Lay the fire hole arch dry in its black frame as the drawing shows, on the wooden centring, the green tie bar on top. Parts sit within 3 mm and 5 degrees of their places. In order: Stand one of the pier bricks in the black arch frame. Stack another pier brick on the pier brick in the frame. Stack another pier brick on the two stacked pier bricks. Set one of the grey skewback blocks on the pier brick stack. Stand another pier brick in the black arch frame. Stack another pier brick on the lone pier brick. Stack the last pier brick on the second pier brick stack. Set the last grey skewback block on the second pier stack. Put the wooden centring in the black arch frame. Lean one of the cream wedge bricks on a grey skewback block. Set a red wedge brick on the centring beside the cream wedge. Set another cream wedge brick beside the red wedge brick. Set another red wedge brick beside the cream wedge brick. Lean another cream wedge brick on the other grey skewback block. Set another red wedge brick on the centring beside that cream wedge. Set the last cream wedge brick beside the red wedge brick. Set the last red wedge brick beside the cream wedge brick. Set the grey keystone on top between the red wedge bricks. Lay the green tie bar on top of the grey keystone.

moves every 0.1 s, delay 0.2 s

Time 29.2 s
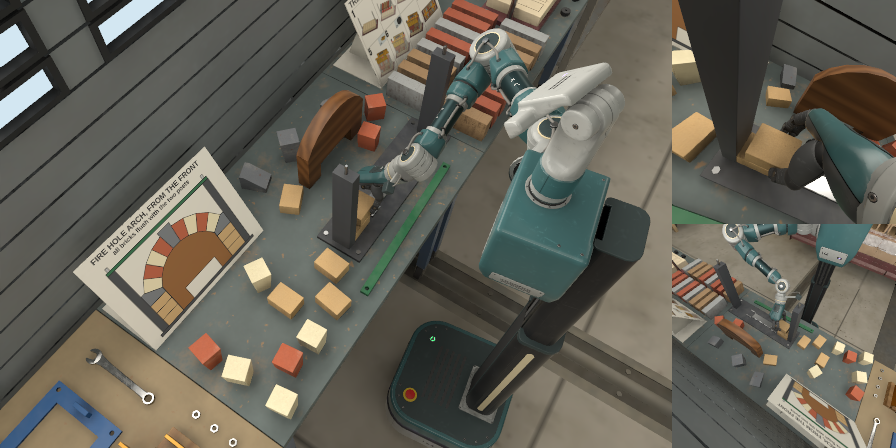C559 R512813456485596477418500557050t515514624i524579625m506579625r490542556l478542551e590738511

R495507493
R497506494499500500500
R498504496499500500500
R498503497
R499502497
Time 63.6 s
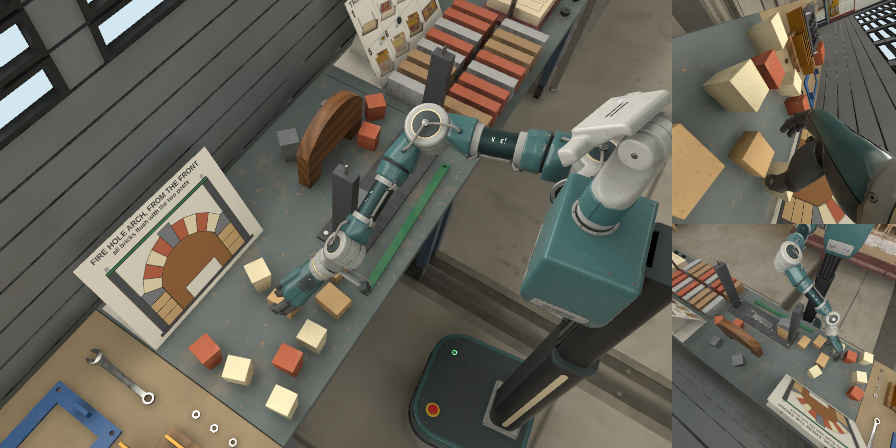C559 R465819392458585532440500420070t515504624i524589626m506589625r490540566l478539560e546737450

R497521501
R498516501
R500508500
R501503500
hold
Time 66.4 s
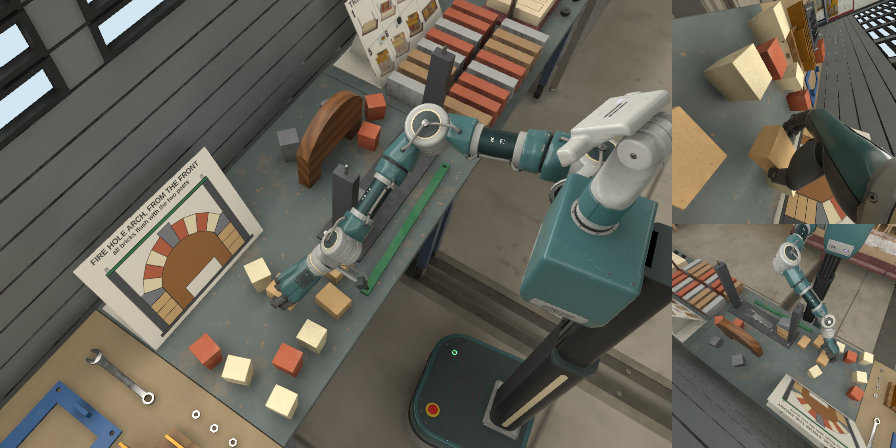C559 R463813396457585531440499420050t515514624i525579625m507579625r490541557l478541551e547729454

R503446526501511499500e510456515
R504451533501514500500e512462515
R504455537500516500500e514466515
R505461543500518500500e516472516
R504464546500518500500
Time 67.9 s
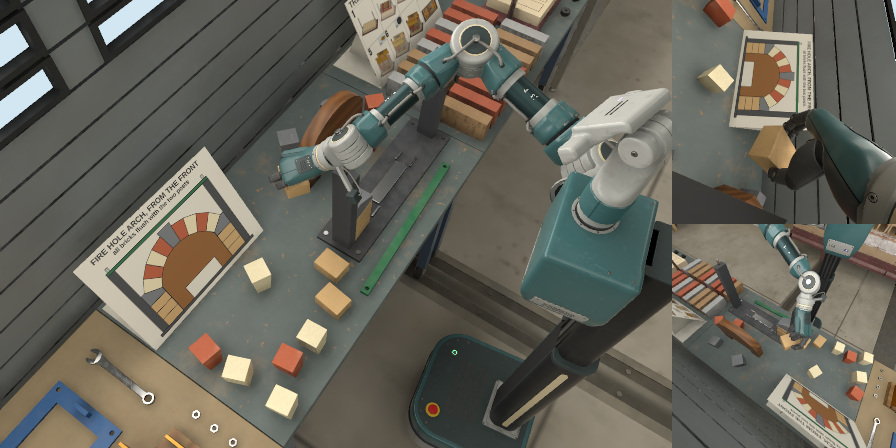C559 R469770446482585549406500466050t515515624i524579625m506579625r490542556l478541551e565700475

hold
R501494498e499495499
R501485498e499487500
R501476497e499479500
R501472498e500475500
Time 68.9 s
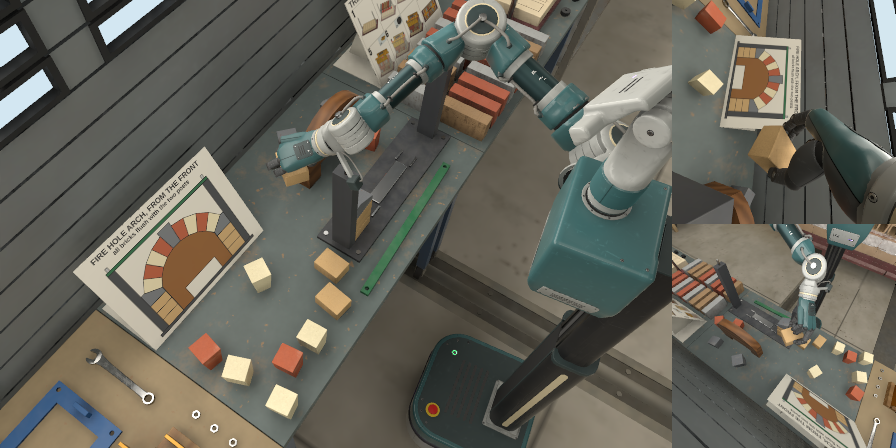C559 R469755446482585549406500466050t515515624i524579625m506579625r490542556l478541551e565685475

hold
hold
hold
hold
R513504510
R525512523
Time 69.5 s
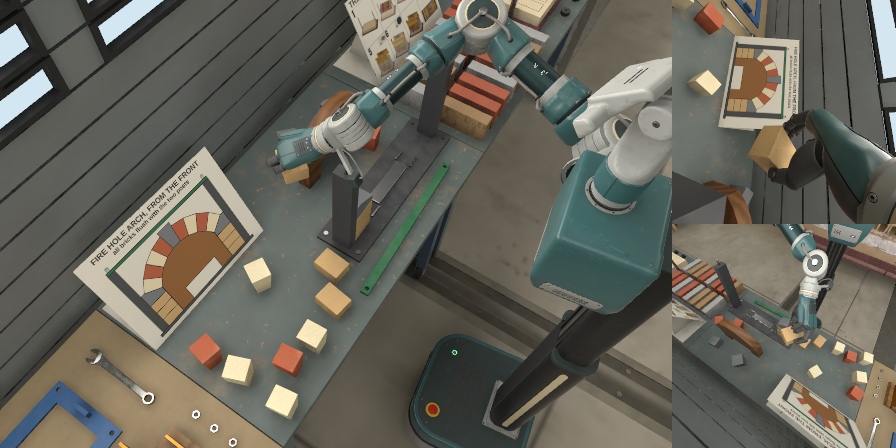C559 R470755446482585549406500466050t515515624i524579625m506579625r490542556l478541551e565684474

R534518536
R534518540500501500500e532512527
R534521539500506500500e530512523
R533523535500511500500e525514518
R534526531501514500500e523518516
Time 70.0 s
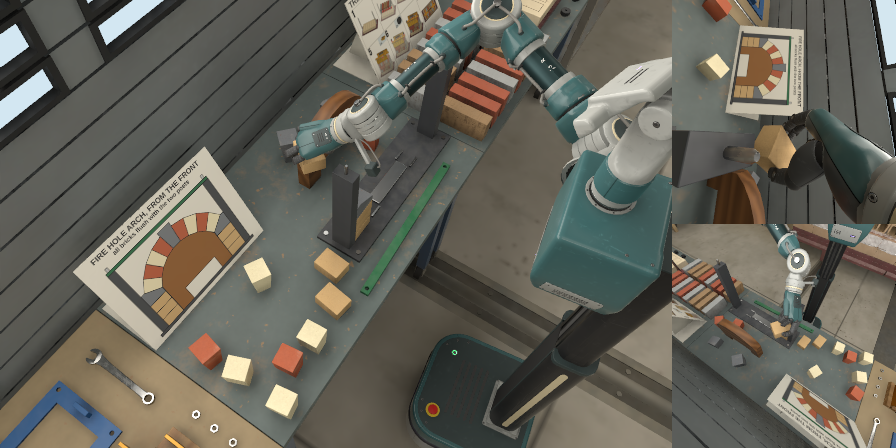C559 R483762461483585549406500467050t515515624i524579625m506579625r490542556l478541551e580689487

R536527529501515500500e522518514
R538529527501515500500e521517512
R538529526501516500500
R538530525501516500500
R538530524500515500500
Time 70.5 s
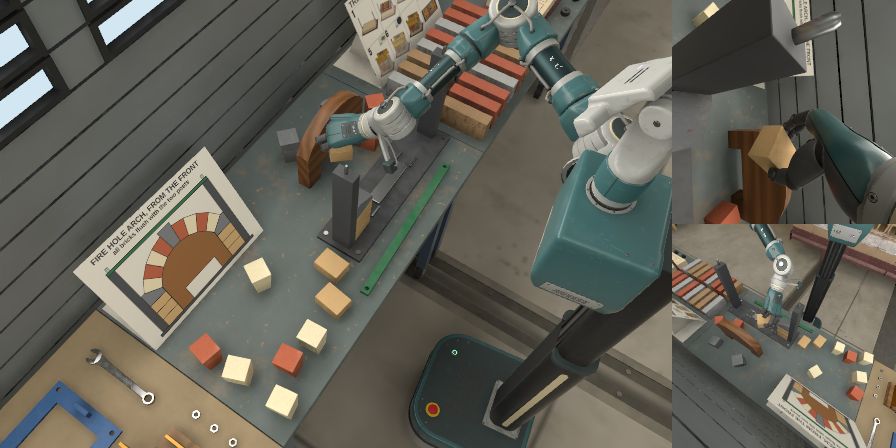C559 R501776477495585553400500491050t515515624i524579625m506579625r490542556l478541551e591697494

R539530524500515500500e525525510
R539530525501515500500e525526507
R538529526501515500500e524521506
R538529527500515500500e520514504
R538529528500515500500
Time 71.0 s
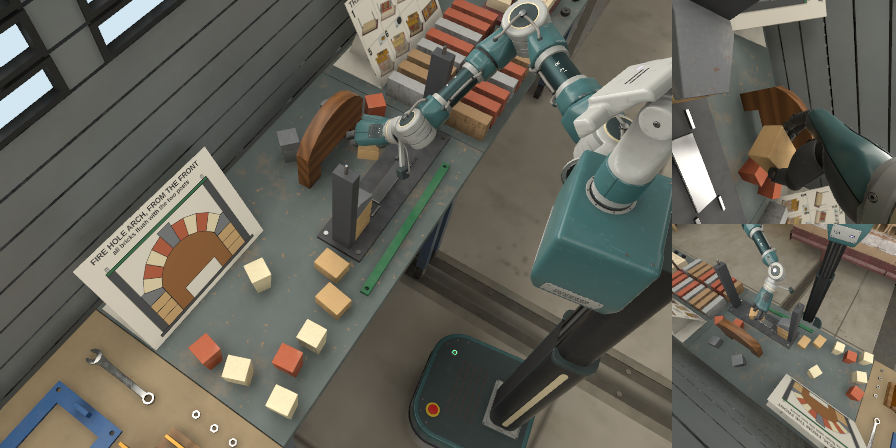C559 R521792491509585553402500518050t515515624i524579625m506579625r490542556l478541551e603709498

R537528528500515500500
R537527529500515500500
R537527530500514500500
R536528530501514500500
R535528528501513500500
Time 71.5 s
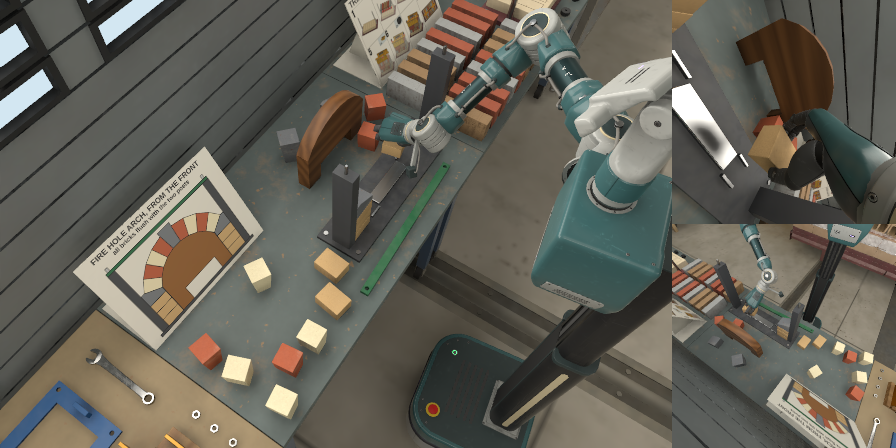C559 R540807506522585548410500543050t515515624i524579625m506579625r490542556l478541551e613716499

R529525524500509500500
R523521518500505500500
R513512510
hold
hold
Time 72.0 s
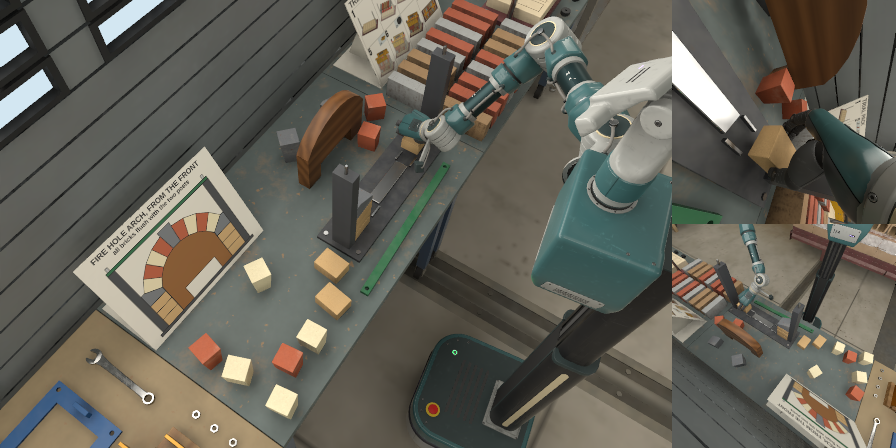C559 R556821519530585544418500557050t515515624i524579625m506579625r490542556l478541551e618720499

hold
hold
R502503503499500500500
R503508507498499500500
R503510508498499500500
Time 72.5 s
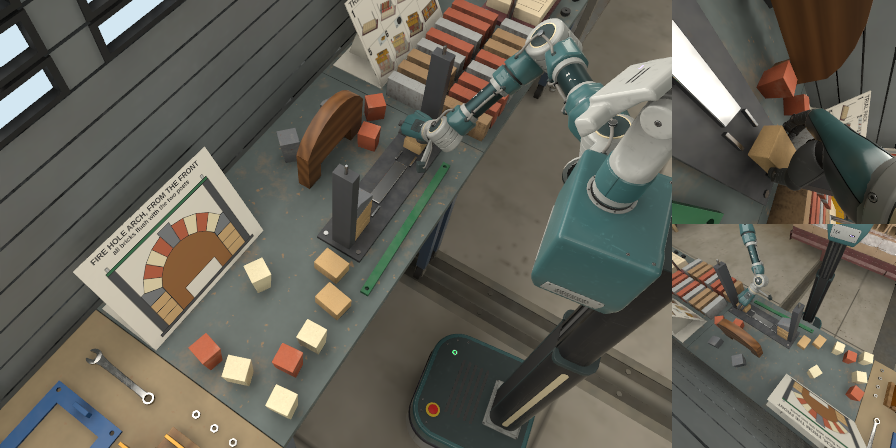C559 R556821519530585544418500557050t515515624i524579625m506579625r490542556l478541551e618721499

R503508506
R503505504499500501500
R503504502
R502502501
R502502500
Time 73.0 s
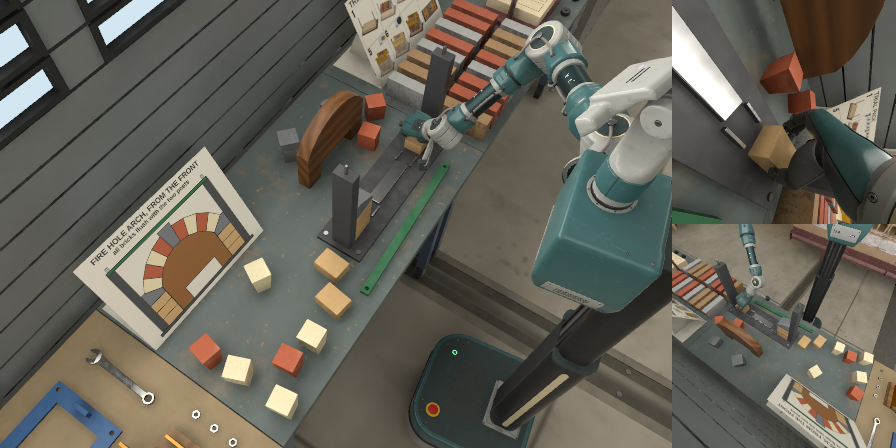C559 R557826523529586541417501556050t515515624i524579625m506579625r490542556l478541551e619722499

hold
hold
R502500501
R503501502
hold
hold
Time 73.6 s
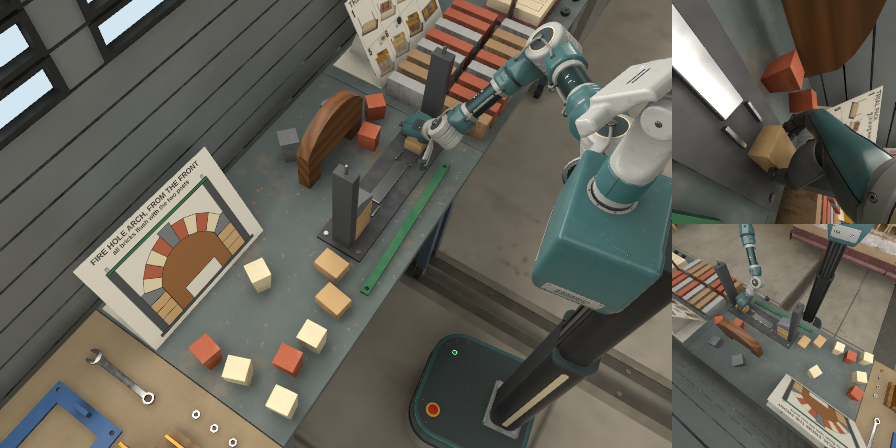C559 R557827523529586541417501556050t516514624i524579625m506579625r490542556l478541551e619722499

R500499499
hold
Rt501539488i498480496r499501499
hold
R500498498
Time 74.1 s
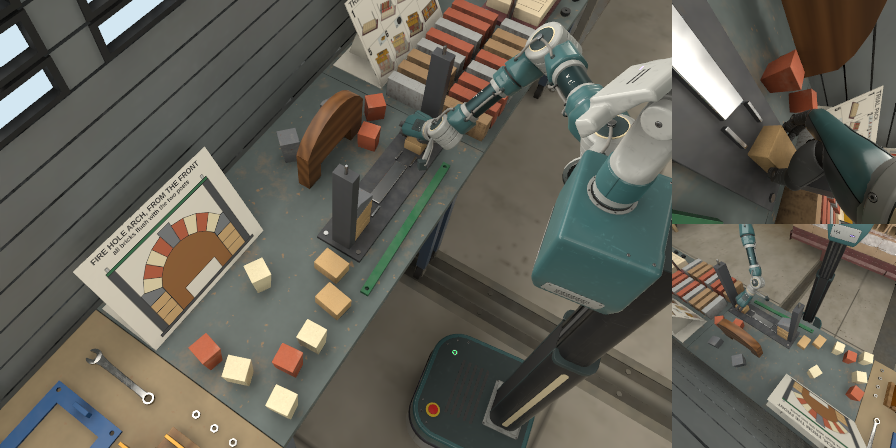C559 R557827523529586541418501557050t516514624i524579625m506579625r490543556l478542551e618722499

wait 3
R501499499t500529494i498486498m500486497
Rt500508499i500496500m500496499
Rt500499500i500501500m500501500
Rt500499500i500501500m500501500
Rt500499500i500502500m500502500
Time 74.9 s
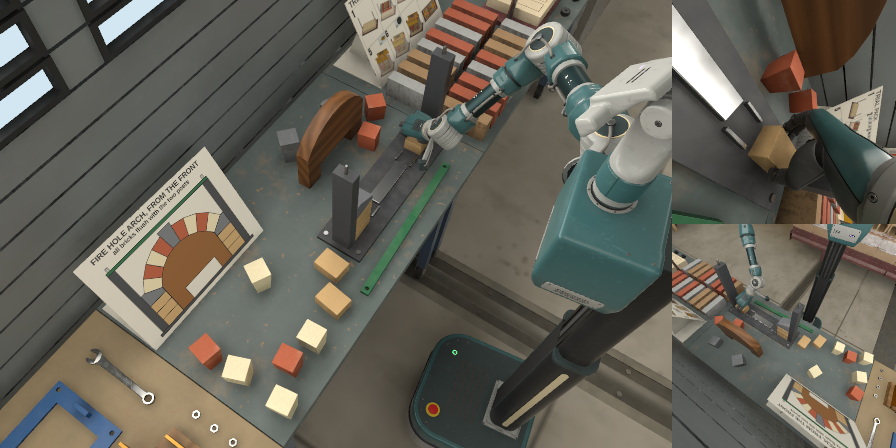C559 R557827523529586541418501557051t515513624i524580625m506580625r490543556l478542551e618722499

Rt500498500i500502500m500502500
Rt500493500i500506500m500506500r500499502l500499501
Rt500489499i500510500m500510500r500498504l500499504
Rt500493500i500507500m500507500r500499503l501498506
Rt500498500i500503500m500503500r500499506
Ri500499500l500500502
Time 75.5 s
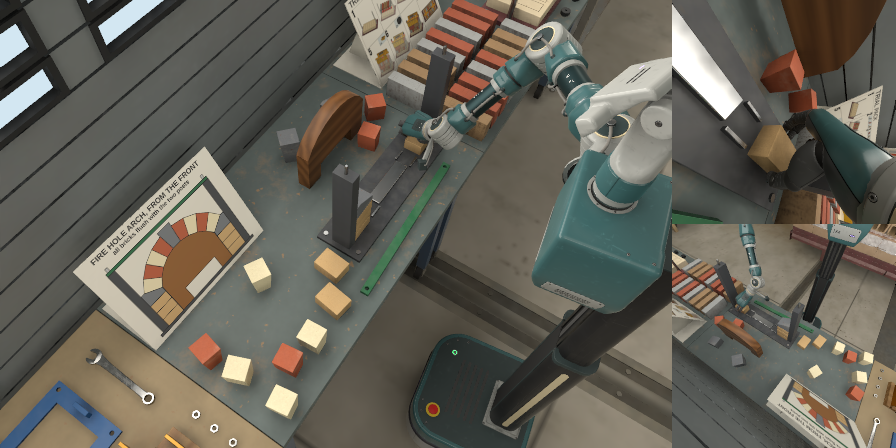C559 R557827523529586541417501557070t515504624i524589625m506589625r490541558l478540553e619722499

Rr500500504l500500502
Rr500500502l501499502
Rr500500502l501499503
hold
Rr500500502
R501493498
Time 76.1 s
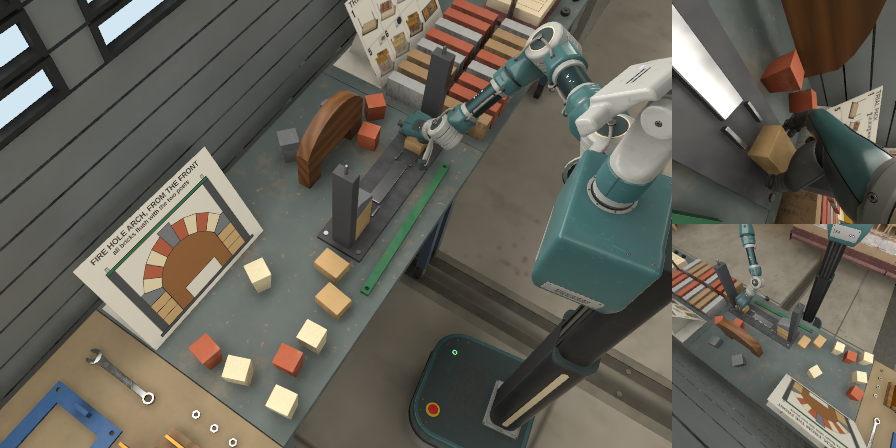C559 R557827523529586541417501556071t515504624i524589625m506590625r490541565l479539559e619722499

R501483496
R501473487
R500467474
R500472459500497500500
R500482447500491500500e503497500
R499494440500486500500e496501500
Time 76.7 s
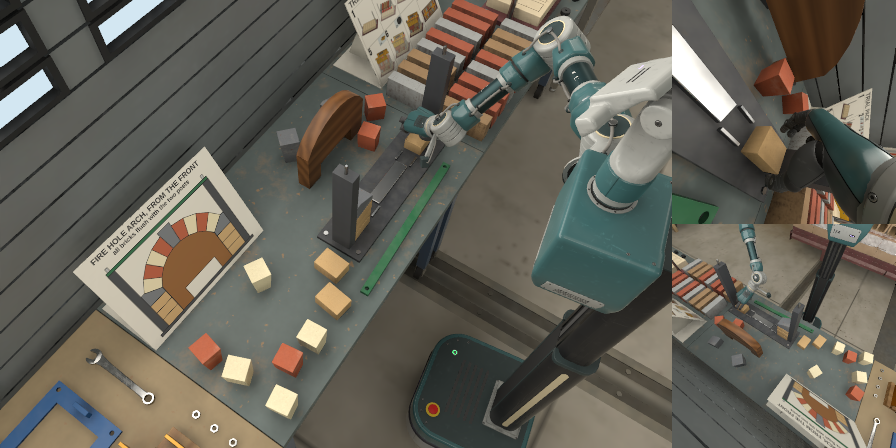C559 R557816517528586542417500556071t515504624i524589625m506590625r490541566l479539560e624718500

R497501438500483500500e489506499
R493504439500482499500e484511498
R490503439500482499500
R487502440500482500500e483518496
R485501441500482500500e479519494
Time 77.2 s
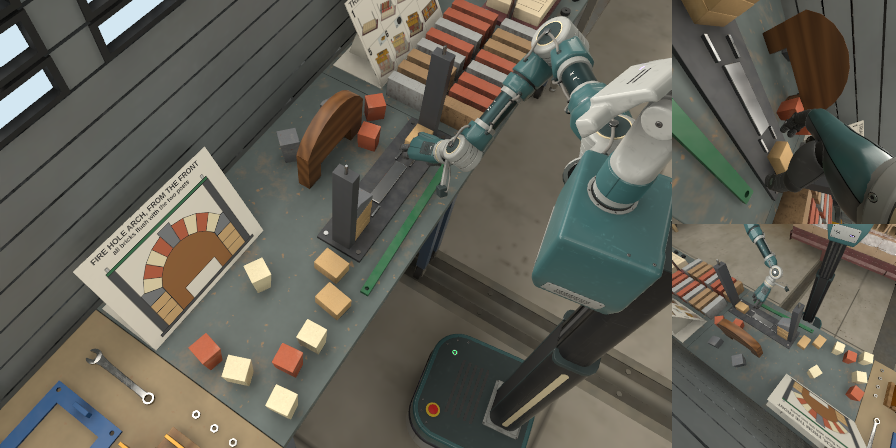C559 R555814488517586548406501533071t515504624i524589625m506590625r490541566l479539560e618722499

R483501442500481500500e473516493
R480500442500481500500e467514491
R479499443500482500500e465513489
R477498444500482500500e464512487
R476498445500481501500e463511484
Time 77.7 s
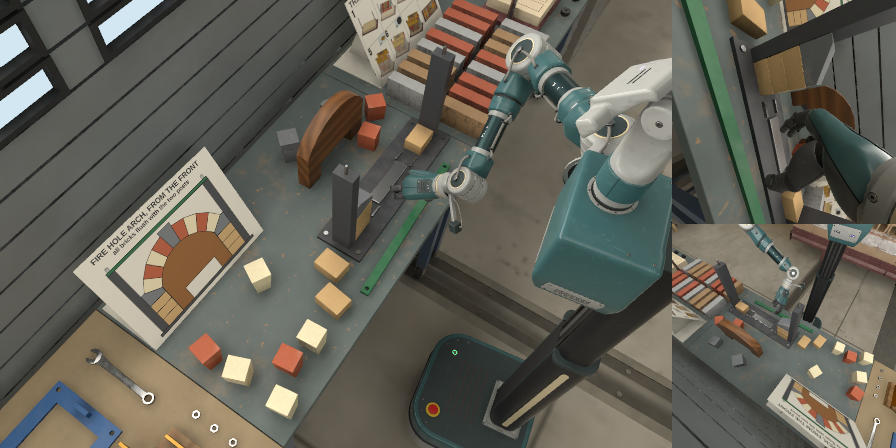C559 R545815459501586551400501501071t515504624i524589625m506590625r490541566l479539560e603730494

R475499447501481501500e463509483
R473499447501481500500e462507481
R471499448500481500500e462504479
R469499449500481501500e464502478
R468499451500481501500e465499477
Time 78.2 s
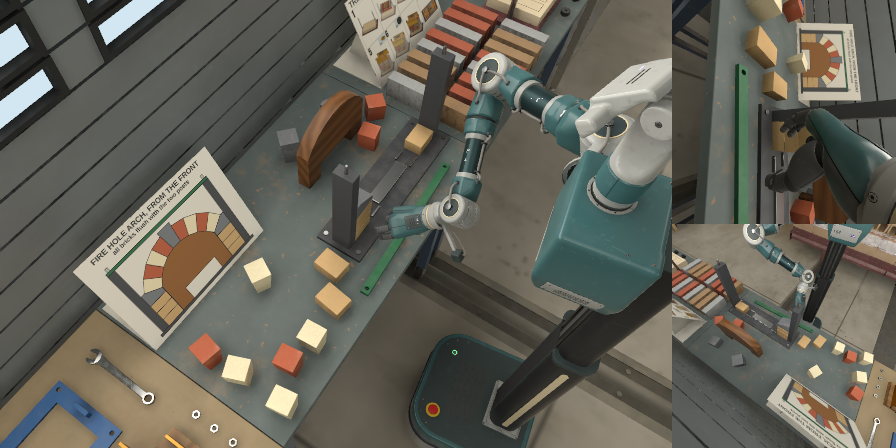C559 R531814432484585550405501469071t515504624i524589625m506590625r490541566l479539560e583735485

R467500452500481500500e466498475
R465501454500481500500e468496475
R462501456500481501500e469494474
R461502458500481501500e471493473
R463503462500485501500
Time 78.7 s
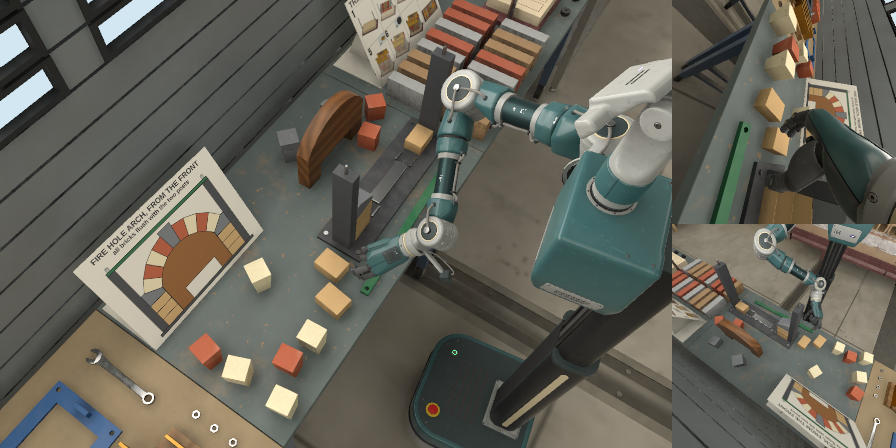C559 R513815407469585542421501439071t515504624i524589625m506590625r490541566l479539560e565734471

R467503468500491500500e484506476
R477502479e493511484
hold
R498499498
hold
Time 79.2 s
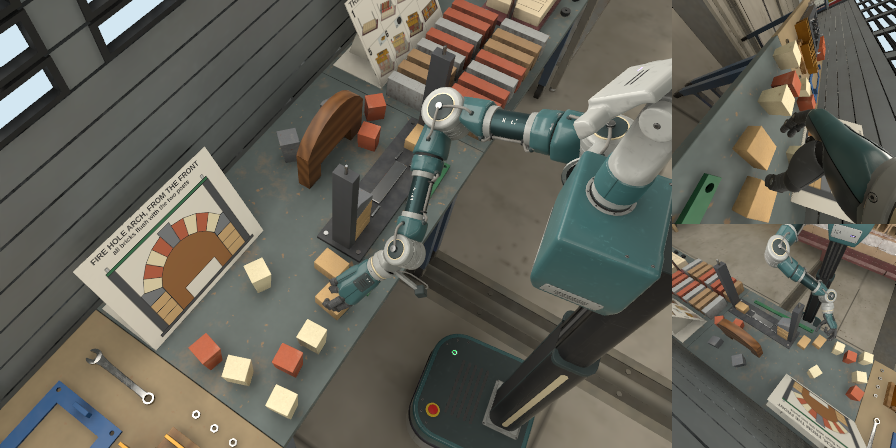C559 R496816392462585536433501426071t515504624i524589625m506590625r490541566l479539560e557736461

R501500499
hold
hold
R501501499
hold
R501501500
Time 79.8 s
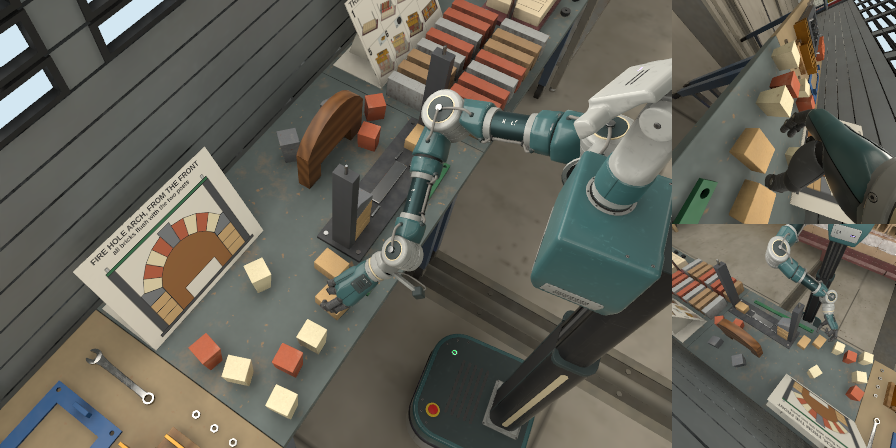C559 R496816392461585536433500426071t515504624i524589625m506590625r490541566l479539560e557736461

hold
R501500499
hold
R500502498
R497512498500501501500
R495522499
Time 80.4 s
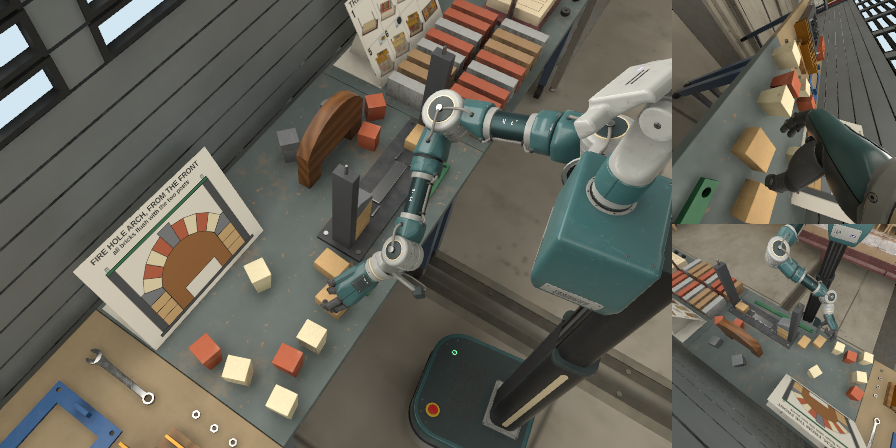C559 R496816392461585536432500426071t515504624i524589625m506590625r490541566l479539560e558736461

R495526501
R496524502
R497521501e501510493
R498515501
R499508500500500500500
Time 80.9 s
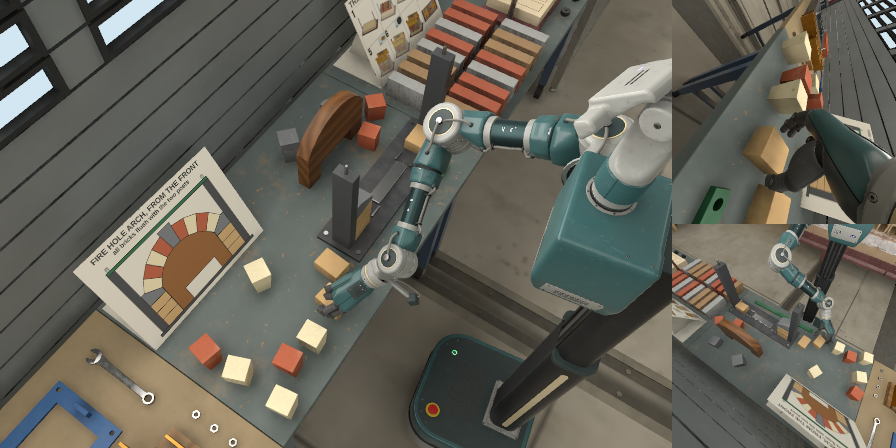C559 R494828393461585536432500427071t515504624i524589625m506590625r490541566l479539560e559744458

hold
hold
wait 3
R499499499
hold
hold
